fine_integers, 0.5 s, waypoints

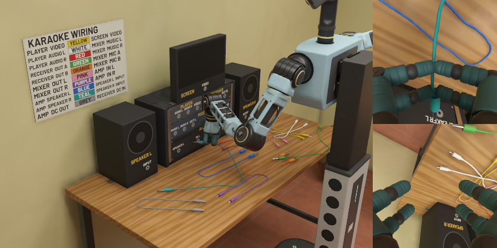R 290 -486 190, 27 15 -95, -50 87 0, 58, tips 19 -37 119, 19 37 119, -19 37 119, -19 -36 120. L 420 237 87, 2 1 -100, -44 90 0, 0, tips 19 5 108, 19 -6 107, -19 -8 108, -19 8 108. Base. Camera -684 1652 1015, 60 -68 -41, -75 -66 -1
28993,-48578,19015,-7364,27414,1127,5762,1858,-3688,11914,1857,3694,11920,-1857,3694,11882,-1857,-3649,11950,41976,23708,8654,-7124,30386,145,0,1857,512,10782,1857,-639,10745,-1857,-820,10767,-1857,814,10773,0,0,0

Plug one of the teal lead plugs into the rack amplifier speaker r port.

28990,-48631,18982,-7367,27412,1120,5733,1858,-3672,11913,1857,3672,11914,-1857,3693,11875,-1857,-3627,11947,41224,2357,8860,-1169,30920,-5,59,1857,-341,10085,1857,642,9675,-1857,499,9726,-1857,-506,9723,-19,-21,-2
